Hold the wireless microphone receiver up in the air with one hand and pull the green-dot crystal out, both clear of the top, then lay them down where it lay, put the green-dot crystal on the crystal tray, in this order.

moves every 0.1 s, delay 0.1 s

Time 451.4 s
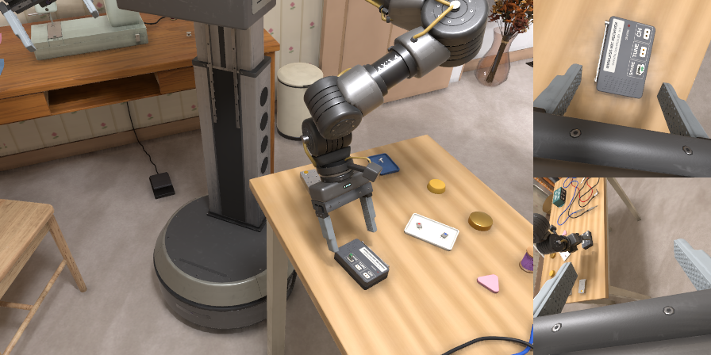C540 R413577438554556437416532457110e319554495 L541670401527587458416500446086e575575434

L500522501500500500500
L499511501
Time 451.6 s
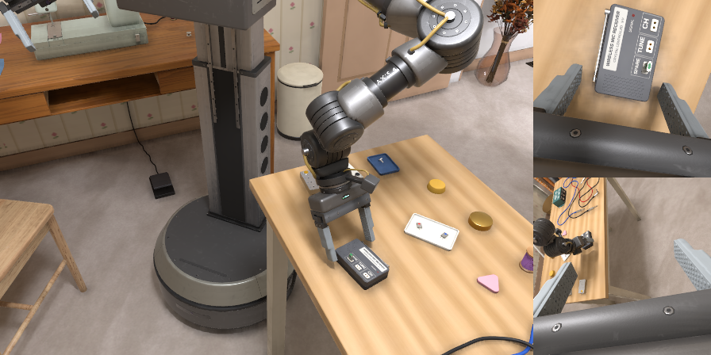C540 R413577438554556437416532457110e319554495 L541675401527587458416501446086e574578435

L499504500
hold
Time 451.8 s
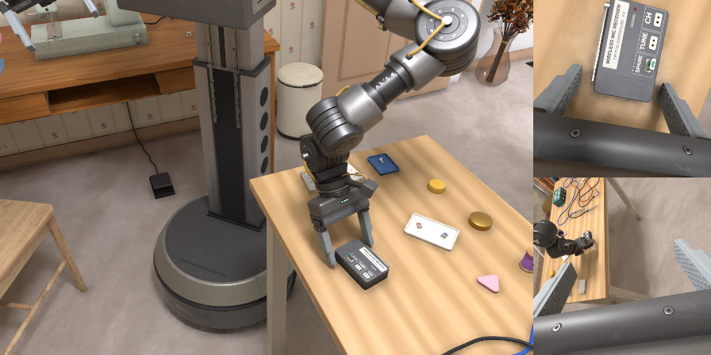C540 R413577438554556437416532457110e319554495 L541676401527587458416501446086e574578435

hold
hold
R504502500500499500460 L500500501500500500460
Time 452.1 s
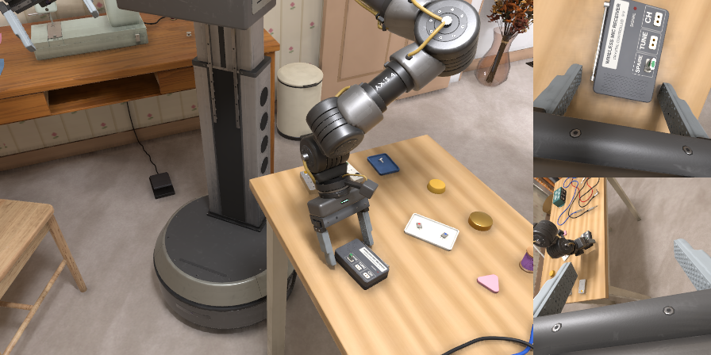C540 R413577438554556437416532457110e319554495 L541676401527587458416501446086e574578435

R508504501499498500460 L500500501500500500460
R514508501499497500460 L500500500500500500460
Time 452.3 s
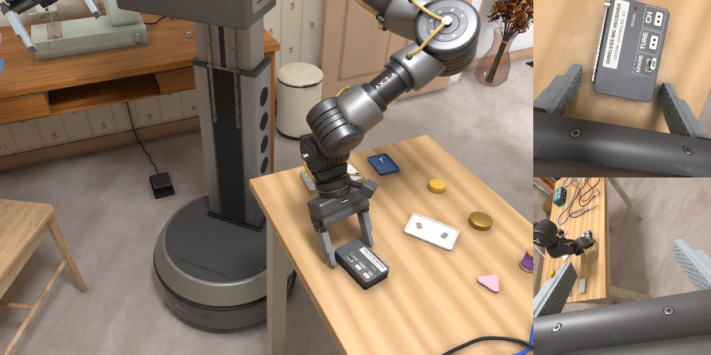C540 R415577438554556438416532456100e320555494 L541676402527587458416501446086e574578435

R518511501499495500460
R521513502498494499460 L500500500500500500460
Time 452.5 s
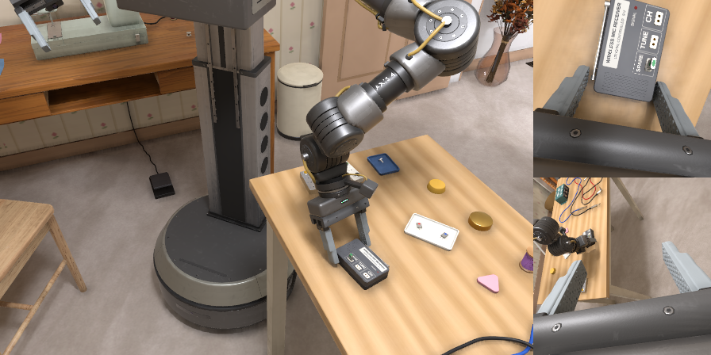C540 R418580438556556439418532453072e321557492 L541676402527587458416501446064e574578435

R522513502498494499460 L500500500500500500490
R522513502498495499463 L500500500500500500490
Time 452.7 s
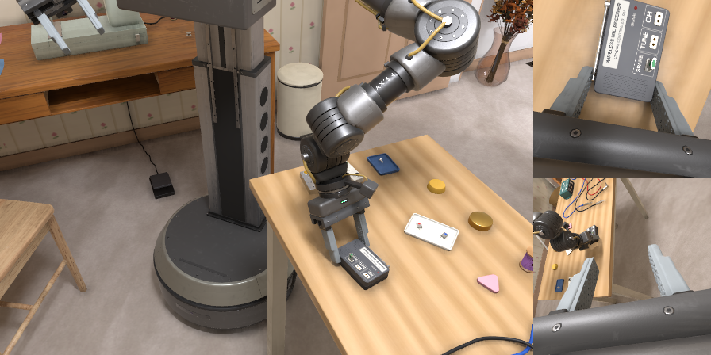C540 R423582439560554441420531449043e323561490 L541676402527587458416501446064e574578435

R522513501498495500500 L500499500500500500490
R522514502498494500500 L500495500
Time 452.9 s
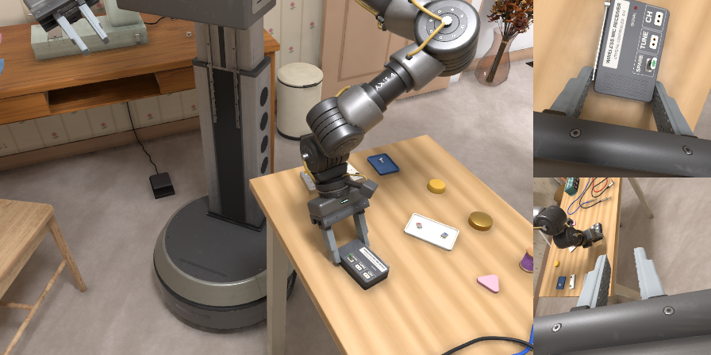C540 R427585439562553442422531446020e326565487 L541676402527587458416501446064e574578435

R522513502498494500500 L500489500500501500500
R522513503499494499500 L499478501501504500500
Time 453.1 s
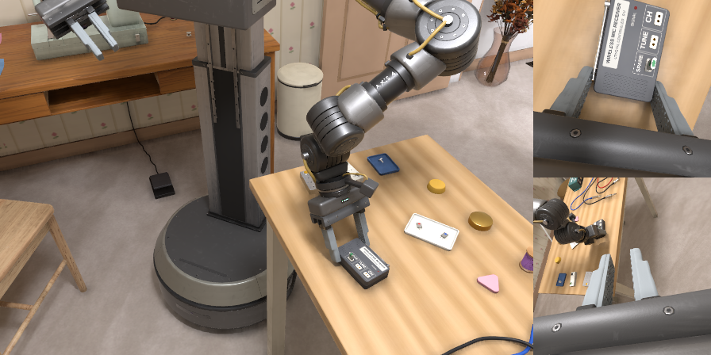C540 R432588439564553444425530442020e329568485 L541675402527587458416501447064e575577435

R522512502499495499500 L497469503502509500500
R522513503498495499500 L496470504502514499500
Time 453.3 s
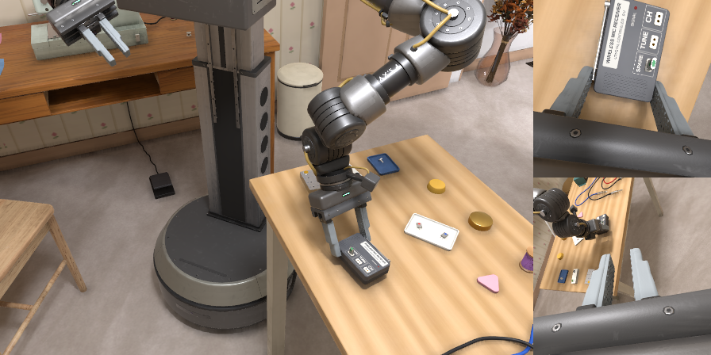C540 R437591439567552446427530439020e332572483 L541669402524588458413501451064e577574436

R522513503498494500500 L495477506503517499500
R522513502498494500500 L494485507504518499500
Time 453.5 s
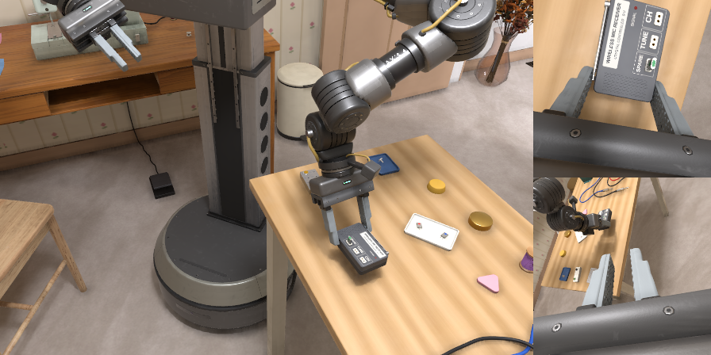C540 R441594440569551448430529435020e335576482 L540664403520588457407503463064e580571439

R522513502498494499500 L494488507503519500500
R522514502498494499500 L494490508503519500500
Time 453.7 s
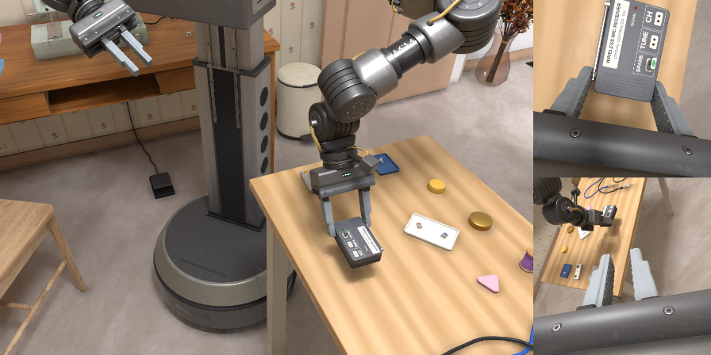C540 R446596440571550451433529432020e338581481 L539661405515589457403504475064e583569442

R522513502498494500500 L494491510504519500500
R521512502498495500500 L493492510504519500500
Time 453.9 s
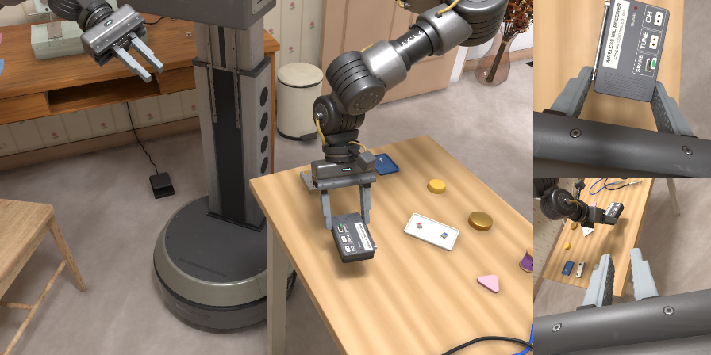C540 R451599440573549453436528429020e341585480 L537659407509591458401505489064e586567445

R521513503499495499500 L493493510503519500500
R522513503498495499500 L493493510503519499500
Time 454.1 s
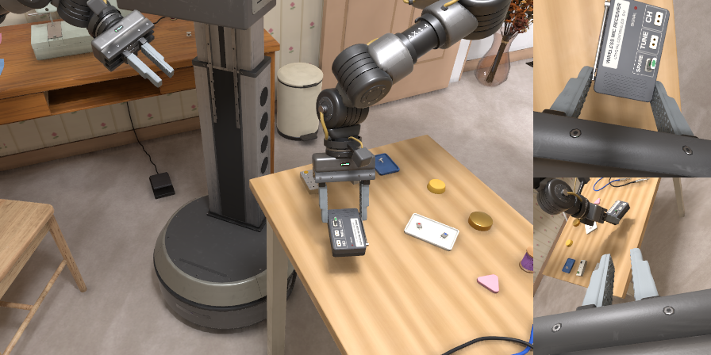C540 R455602441575549455438527426020e344588480 L536658409503592460400505503064e589566448

R522513502498494500500 L492494511504519499500
R522513502498494500500 L492494512504519500500
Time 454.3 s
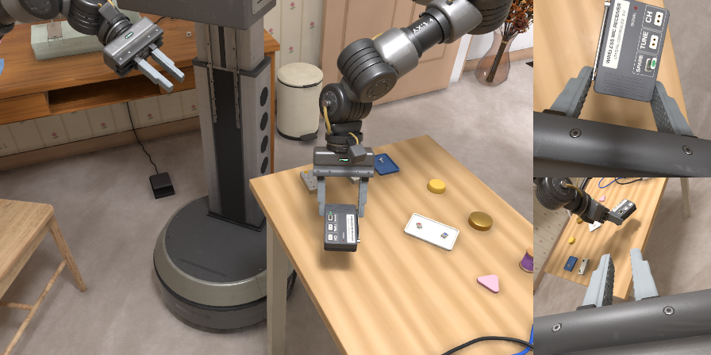C540 R460604441577548458442526423020e348592479 L534657411499593462402506517064e590564450

R521513502498494499500 L493495512503519500500
R522513503498494499500 L493495512503519500500
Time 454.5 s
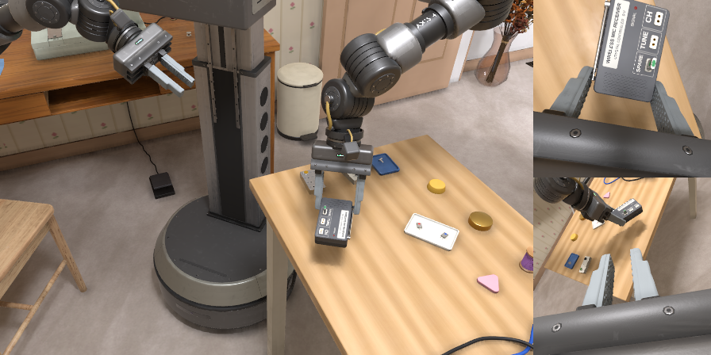C540 R464607442579547461445525420020e351595479 L533656413494594465405505530064e592563452

R521513502499495500500 L493496512504518500500
R521513502499495500500 L493496512504518500500
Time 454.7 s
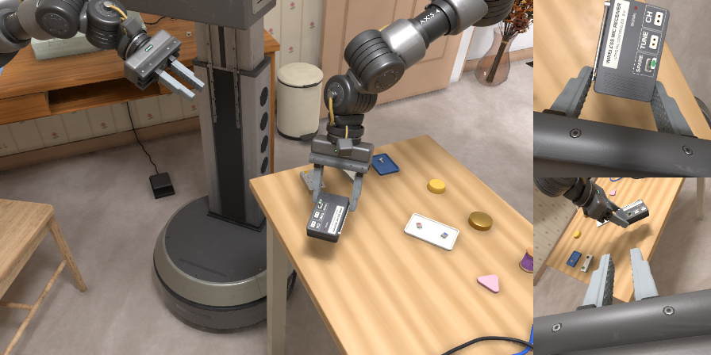C540 R470610442581547464449525418020e355598478 L531655416489595470411504546064e593562453

R521514502498494499500 L493496513504519499500
R522513503498494499500 L493496513503519499500
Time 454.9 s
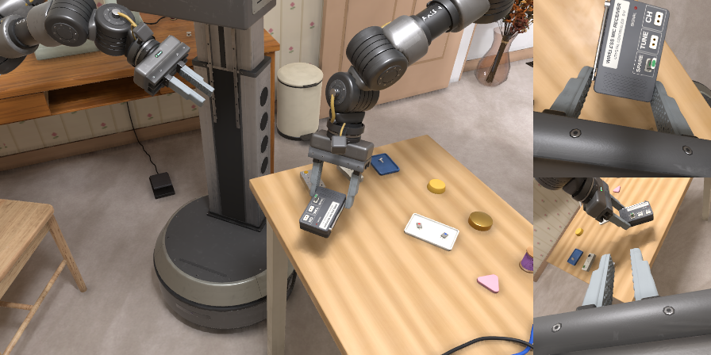C540 R473613442582546466452524416020e358601479 L530654418486595473416503555064e593562454

R521513502498495499500 L493496513503519500500
R521513503498495500500 L493496513504519500500
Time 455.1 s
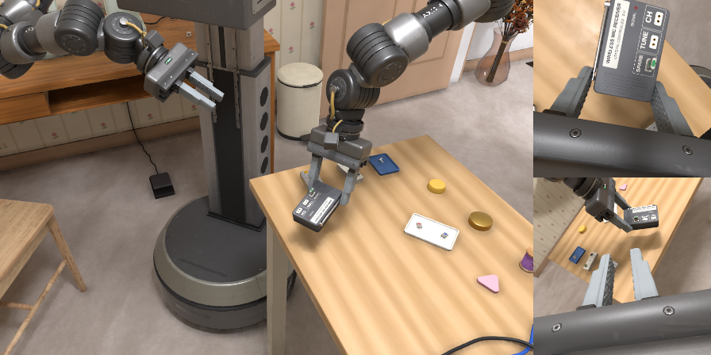C540 R478615443584545469455523414020e362604479 L529654421483596477425502566064e594561455

R521513503498494500500 L493496513504518500500
R522512502498494499500 L493496513504518500500
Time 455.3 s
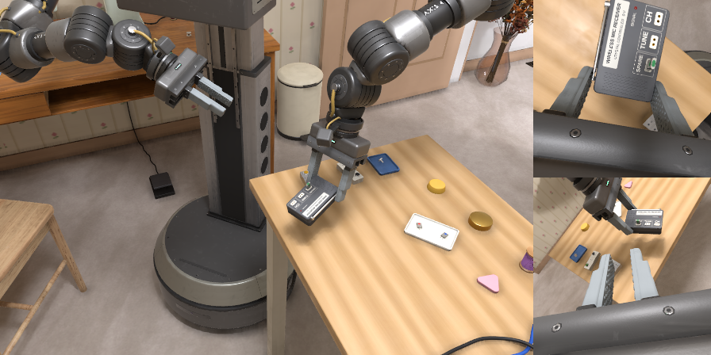C540 R482618443585545472459522411020e365605478 L527653424481597483434500575064e594561455

R521513502499494499500 L493496513504519499500
R521514503499495500500 L493496513503519499500
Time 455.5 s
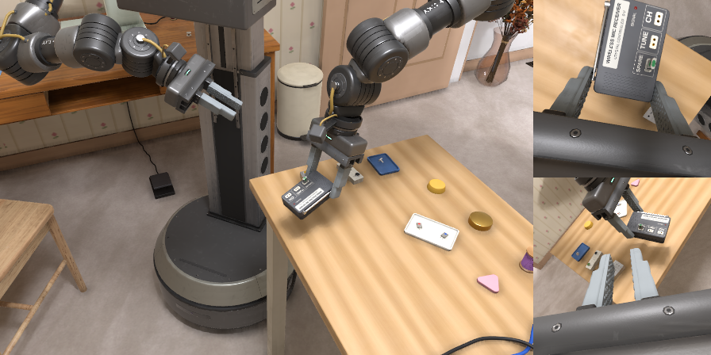C540 R487621444586544475463521410020e369607478 L526652426479597488445498583064e594561454

R521513503498495500500 L494496513503519500500
R521513502498495500500 L494496513504519500500
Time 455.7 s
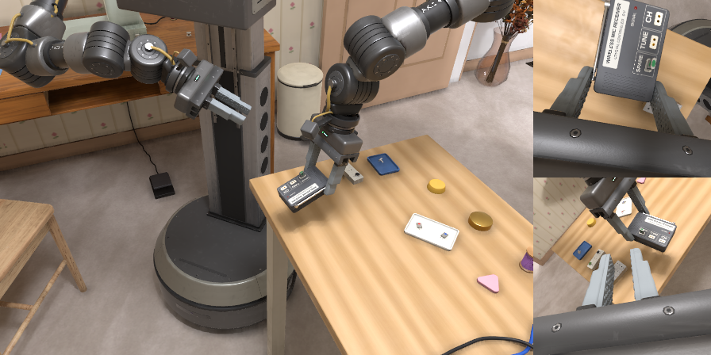C540 R491624444587544478466520408020e373608478 L525651429478597493457497590064e593561453

R521512502498494499500 L494496513504519500500
R521513502498494499500 L494496513504519499500
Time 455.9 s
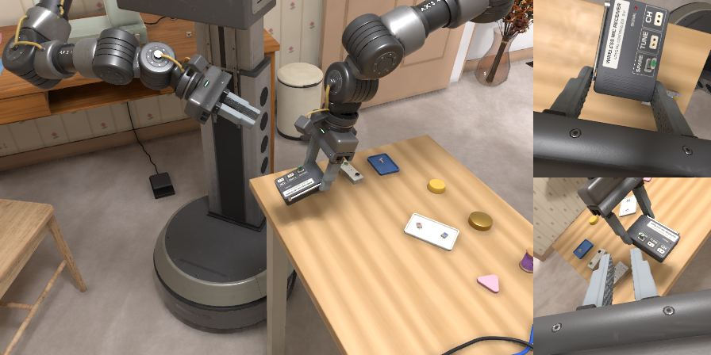C540 R496626444588543481470519406020e376609478 L523651432478597499470494595064e592562452

R521514503498494500500 L494496513504518499500
R521513503498495500500 L494496513504519499500
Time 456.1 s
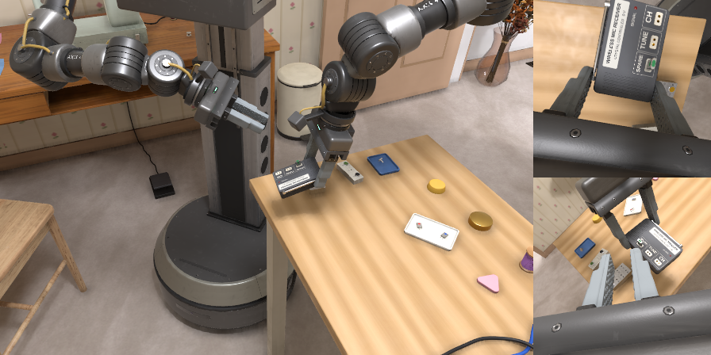C540 R500629445589543484475518405020e380610477 L522650434479598505483492598064e591562450

R520512502499495500500 L494496513504519500500
R518511502499495499500 L495496512504518500500e492500489
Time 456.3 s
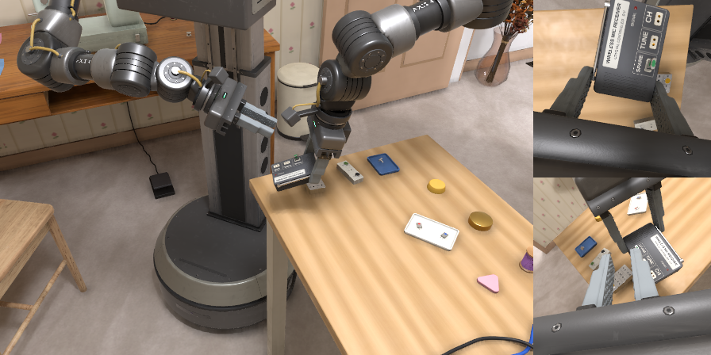C540 R505632445590542487478517404020e384610477 L521649437480597510496489599064e589563448

R516509502499496499500 L495496512503517500500e492498489
R511507502499497500500 L496496510502514500500
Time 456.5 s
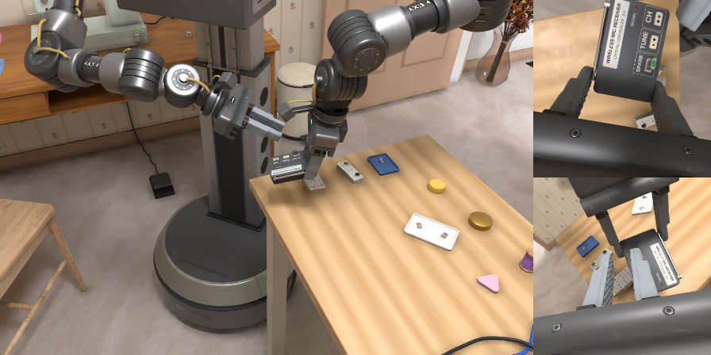C540 R508634446590542490481516403020e388610477 L520649439482597515509487599064e588563446

R506504501 L497497507502509500500
L499498504502505500500
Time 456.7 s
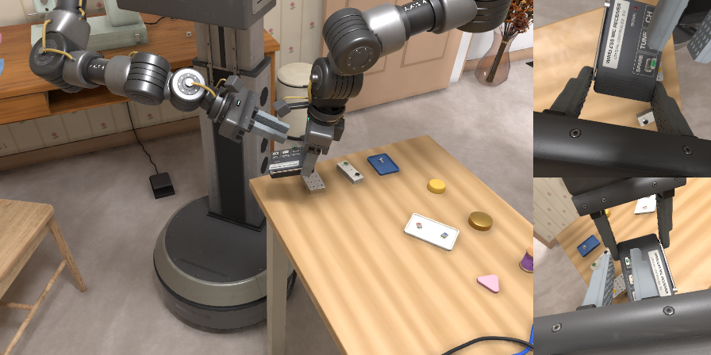C540 R510635446590542491483516403020e389610477 L520648441483597517516485598064e587563444

hold
L499500500500500500500
